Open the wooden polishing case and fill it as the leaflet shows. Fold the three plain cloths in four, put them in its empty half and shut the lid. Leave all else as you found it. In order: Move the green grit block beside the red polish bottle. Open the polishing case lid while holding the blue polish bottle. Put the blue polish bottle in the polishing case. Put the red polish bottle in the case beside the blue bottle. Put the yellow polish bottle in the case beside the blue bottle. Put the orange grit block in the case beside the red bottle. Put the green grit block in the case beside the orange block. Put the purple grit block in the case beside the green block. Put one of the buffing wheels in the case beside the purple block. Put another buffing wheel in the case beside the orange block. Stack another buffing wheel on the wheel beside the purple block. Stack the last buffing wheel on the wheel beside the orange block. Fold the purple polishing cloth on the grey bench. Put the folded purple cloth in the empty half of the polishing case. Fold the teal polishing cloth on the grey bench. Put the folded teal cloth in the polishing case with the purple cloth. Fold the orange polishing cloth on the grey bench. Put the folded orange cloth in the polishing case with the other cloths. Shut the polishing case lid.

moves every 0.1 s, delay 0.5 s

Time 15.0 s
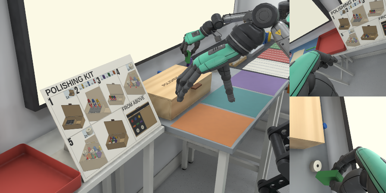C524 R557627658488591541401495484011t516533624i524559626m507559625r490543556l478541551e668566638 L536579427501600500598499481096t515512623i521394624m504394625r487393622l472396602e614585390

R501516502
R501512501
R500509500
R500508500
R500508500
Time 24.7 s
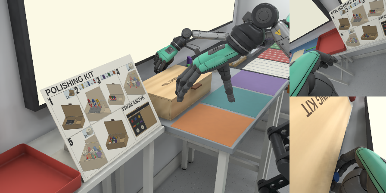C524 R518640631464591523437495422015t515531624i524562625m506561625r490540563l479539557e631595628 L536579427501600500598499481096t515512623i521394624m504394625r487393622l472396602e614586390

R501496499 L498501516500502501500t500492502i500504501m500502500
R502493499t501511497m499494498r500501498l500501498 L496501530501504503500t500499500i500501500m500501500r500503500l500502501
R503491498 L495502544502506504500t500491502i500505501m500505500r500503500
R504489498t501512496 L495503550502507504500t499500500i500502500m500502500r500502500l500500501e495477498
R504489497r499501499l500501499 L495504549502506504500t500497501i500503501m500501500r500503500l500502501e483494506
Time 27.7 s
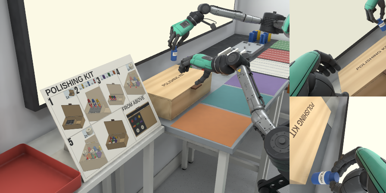C524 R538609638469590530423495436015t515531624i524562626m506560625r490543556l478542551e654578638 L546612543462581544555558440050t515485624i521421625m504418625r488420622l473418610e592620430

R523497513500509500500 L513520520505502504500t500502500
R522497513500508500500 L512519519505502504500
R518497510500506500500 L510516516504501503500
R513498507500504500500 L507512511503501502500
R506498504500503500500 L503506505
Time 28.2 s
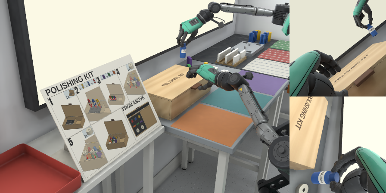C524 R550608645474591533415495448015t514531624i524561625m506560625r490543556l478542551e666567639 L555625560458571557542571443044t515482625i521423626m504423625r488422622l472421610e603631438

hold
hold
R500500499
hold
hold
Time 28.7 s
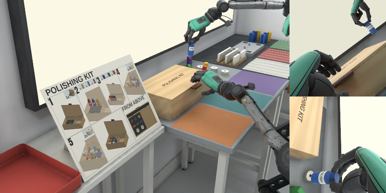C524 R559607650478590536410495458015t514531624i524561625m506560625r490543556l478542551e674559637 L559633568456565563536576447045t515483625i521423625m504423625r488422622l472421610e612637444

L499500502
L497500505
L494500509
L492500510
L492500511e492499511
L492500511e492499511
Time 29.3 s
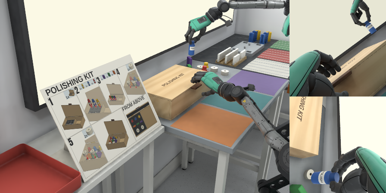C524 R559607650478591536409495458015t514531624i524561625m506560625r490543556l478542551e674559637 L559633568457565563536576447045t515483625i521423625m504423625r488422622l472421610e612637444

L492500511e493499511
L492499510e494498511
L494497507e495498508
L497495504e495498504
L499493501e495498501
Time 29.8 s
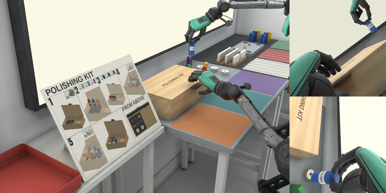C524 R559607650478591536409495458015t514531624i524561625m506560625r490543556l478542551e674559637 L556633572457565563536576447045t515483625i521423625m504423625r488422622l472421610e609636449

L500491500e495497500
L500491500e495497500
L500490500t500499500r500501500e494497500
L500491500e494497500
L500490500t500498500e494497500
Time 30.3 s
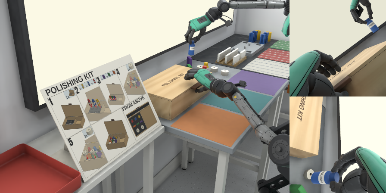C524 R559607650478591536409495458015t514531624i524561625m506560625r490543556l478542551e674559637 L553632576457565563536576447045t515483625i521423625m504423625r488422622l472421610e606635453

L500490500e493496500
L500488500r500502500l500501500
L499485500499500499500r500501500
L498483501t500498500
L498482501t500497500r500499500
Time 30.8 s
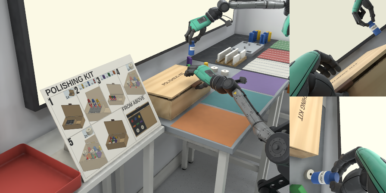C524 R559607650478591536409495458015t514531624i524561625m506560625r490543556l478542551e674559637 L553627576457564563536576447046t515485625i521423625m504423625r488423622l472421610e604634453

Rt502514496i499494498 L498483502t500498500r500501500l500501500
L497483502t500494499i500503500m500501500r500505500l500505500
L497483502499500500500t500499500i500501500r499500500l500500499
L497486501t500499500r500499500
L498489501r500497500l500497500
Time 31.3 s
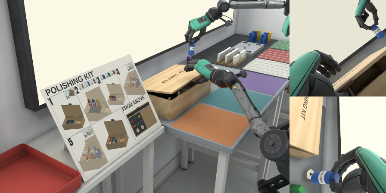C524 R559607650478591536409495458015t514531624i524561625m506560625r490543556l478542551e674559637 L552621577457565562537576446046t515484625i521423625m504423625r488424622l472422610e599631453

L499494501
Lt499498499
hold
hold
L499495501500500499500t499497500
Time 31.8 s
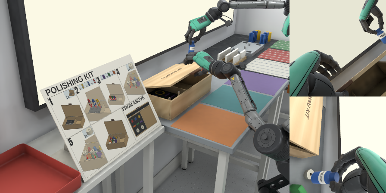C524 R559607650478591536409495458015t515531624i524561625m506560625r490543556l478542551e674559637 L551614578457566562537575445044t515483625i521425625m504424625r488424622l472422609e594628455

L497489502t500498500r500502500l500502500
L494481504499500499500t500495500i500502500m500501500r500506500l500506500
L492477505t501492500i500504500m500502500
L490474507t501490499i500505500
L489475507499500499500t500499500i500499500m500501500r500497500l500497500
L488475508t500502500i500498500
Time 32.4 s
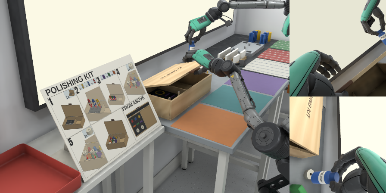C524 R559607650478591536409495458015t515531624i524561625m506560625r490543556l478542551e674559637 L550612578458566562538575445043t515483624i521424625m504424625r488424622l472422609e593627456

L487476508i500498500r500497500l500497500
L486477510499499500500
L485479510r500502500l500502500e485480513
L484479510499500499500t500494499i500502500m500501500r500505500l500505500
L483481510t500489498i500504499m500502499
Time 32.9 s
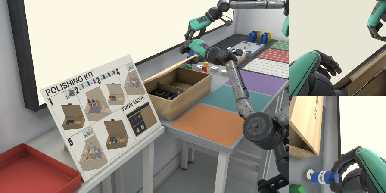C524 R559607650478591536409495458015t515531624i524561625m506560625r490543556l478542551e674559637 L545600582459568560539573444039t515480624i521426625m504426625r488427622l472425610e585620462

L482482511t501483497i500507499m500504499
L482483512t501485497i500506499
L481484513t501487497i500505499
L481486513t500497499i500501500
L480487513t498511503i500497501m500500501r500499500l500499500
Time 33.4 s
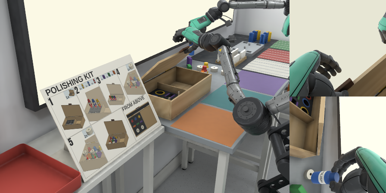C524 R559607650478591536409495458015t515531624i524561625m506560625r490543556l478542551e674559637 L539591586459569559540572443039t516481624i521427625m504427625r488429622l472427609e578610468

L480488513t498511503e492477511
L481490513t499509503i500498501m500501501e491474508
L482493511r500501500l500501500e491474506
R500500500 L485495510t500496499i500501500m499500500r500505500l500505500e494478506
L487496508t500498500m500501500r500501500l500501500e496482506
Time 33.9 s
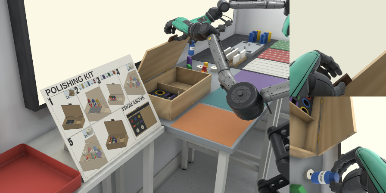C524 R559607650478591536409495458015t515531624i524561625m506560625r490543556l478542551e674559637 L528582593459570559540572443021t516467622i521433624m504430624r488431622l472429609e575602475

L488496508m500501500e497484507
L488497507e498485507
L488497508e499485508
L488497508t500500499e500484509
L488498509e500484510
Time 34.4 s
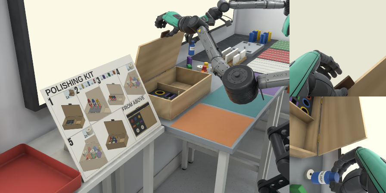C524 R559607650478591536409495458015t515531624i524561625m506560625r490543556l478542551e674559637 L521579599459570559540572443029t515475624i521431625m504431625r488433622l472431610e571590479

L488498508e501484510
L488499508e502485511
L489498508e503485511
L490499506e503487510
L493499504e502490507
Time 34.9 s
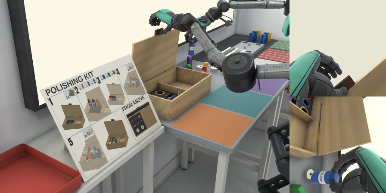C524 R559607650478591536409495458015t515531624i524561625m506560625r490543556l478542551e674559637 L514578603459570559540572443028t515475624i521432625m504432625r488431622l472429609e570582483

L496499502e502494502
Le501499501
hold
hold
L504498494e496499491
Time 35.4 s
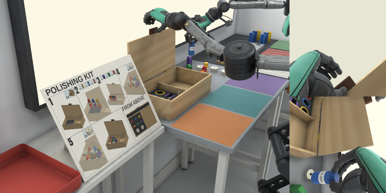C524 R559607650478591536409495458015t515531624i524561625m506560625r490543556l478542551e674559637 L509578607459570559540572443028t515475624i521432625m504432625r488431622l472429609e572575488

L509496488e491497481
L514494480e488496469
L518495474i500499500m500499500l500499500e488500463
L519494469e489500461
L518494466498501499500t500503500i500497500m500497500r500497500l500497500e491498459
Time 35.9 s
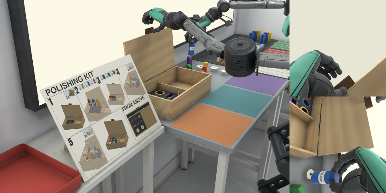C524 R559607650478591536409495458015t515531624i524561625m506560625r490543556l478542551e674559637 L509578607459570559540572443028t515475624i521432625m504432625r488431622l472429609e571574488

L514494460496503498500e493491455
L510493453495504497500t500504500i500497500m500497500r500496500l500497500e495485450
L508492449494505496500t500504500i500497500m500497500r500497500l500497500
R500500498 L508494447494505496500i500497500m500497500r500497500l500497500
R496499492500498500500 L508492447494506496500t500504501i500496500m500496500r500496500l500496500
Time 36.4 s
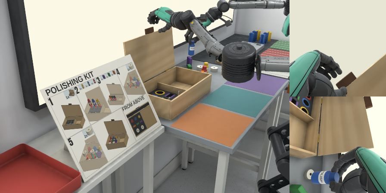C524 R559607650478591536409495458015t515531624i524561625m506560625r490543556l478542551e674559637 L517575594459570559539572443029t515475624i521431625m504430625r488431622l472428609e566574470

R490499483500496500500 L507493447493506496500
R483499472500494500500 L507492448493505496500t500504500i500496500m500496500r500496500l500496500
R479500463501493500500 L507493448493505496500t500502500i500498500m500498500r500498500l500498500
R476500459501491500500 L506494448494505496500t500504500i500496500m500496500r500496500l500496500e517489460
R476499458500491500500 L504495447494506496500
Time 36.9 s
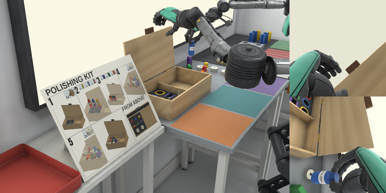C524 R558607649478591536410495458015t515531624i524561625m506560625r490543556l478542551e673560637 L521572569467577555538564434040t515480624i521426625m504426625r488425622l472423610e566566445

R476499459500491500500 L501497447494505497500
R476500459500491500500 L498500447494505497500
R475499459500491501500e466523496 L496502447494505497500
R475499458500492501500e465520494 L495503447494506497500
R476500459500493500500e464518492 L494503447494506498500
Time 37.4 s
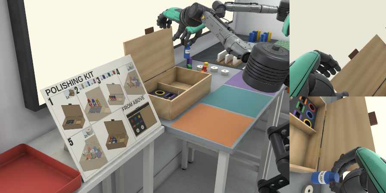C524 R548607632474590533416495446015t515531624i524561625m506560625r490543556l478542551e663571639 L525570543476584549536554424050t515485625i521421625m504420625r488420622l472418610e573560424

R476502460500494500500 L494503447494505498500
R475502464500496500500 L494502447494505498500
R475504465 L495502449494505497500e515500485
R475504467i499495499 L496502458495504498500
R475504466 L497501469496503498500
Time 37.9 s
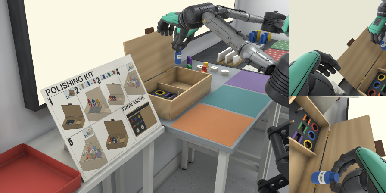C524 R535607611469590529424495435015t515531624i524561625m506560625r490543556l478542551e645583637 L523571517484589542531545416051t515486625i521420625m504420625r488419622l472417610e582565410

R475505467t502515495 L498502483498502499500
R476505468t501515496i499494498
R479509472
R482512478t501514496m499492497
R486518485
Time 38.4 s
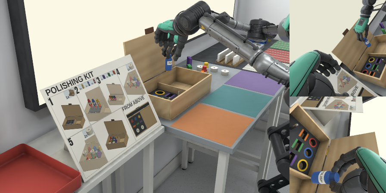C524 R523609593468591528427495432015t515531624i524562625m506560625r490543556l478542551e628589629 L521573495489593535526537411051t515486625i521420625m504420625r488419622l472417610e588566403

R489520490
R491522492
R492521492
R495519495
R498516497
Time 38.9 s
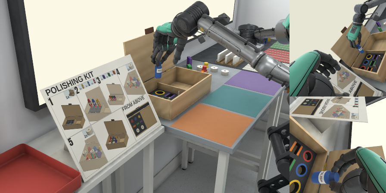C524 R513613581468591528427496432014t515532624i524562625m506560625r490543556l478542551e616593621 L521573493490593535525536410051t515486625i521420625m504420625r488419622l472417610e588566403

R500514500
R500513500
R500512501
R500509500
R500504500
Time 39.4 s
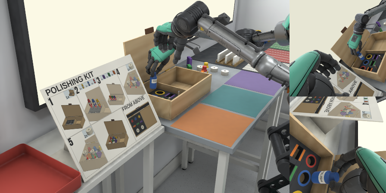C524 R509624578468591528427495432014t515532624i524562625m506560625r490543556l478542551e615597618 L521573493490593535525536410051t515486625i521420625m504420625r488419622l472417610e588566403

hold
hold
Rt500514495i498493498m500493497
hold
hold
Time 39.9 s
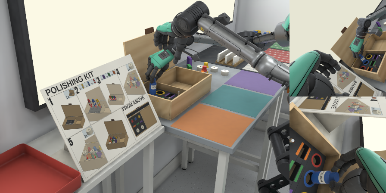C524 R509629578468590528427495432014t515532624i524562625m506560625r490543556l478542551e615599617 L521573493490593535525536410051t515486625i521420625m504420625r488419622l472417610e588566403

R501501501
R501502501
R501504501499500499500
R501505501
R500505501
R500505500
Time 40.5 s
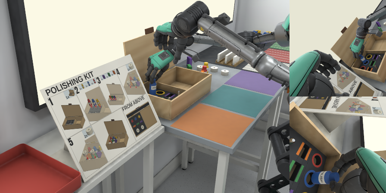C524 R509630578468590528427495432014t515532624i524562625m506560625r490543556l478542551e616599617 L521573493490593535525536410051t515486625i521420625m504420625r488419622l472417610e588566403

R500505500
R501505500
R500505500
R500506500
R500507500
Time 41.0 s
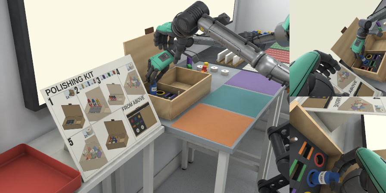C524 R509632578469591527427495432014t515532624i524562625m506560625r490543556l478542551e616599617 L521573493490593535525536410051t515486625i521420625m504420625r488419622l472417610e588566403

R500507500
R500507500
R501506500
R501505500t499514496
hold
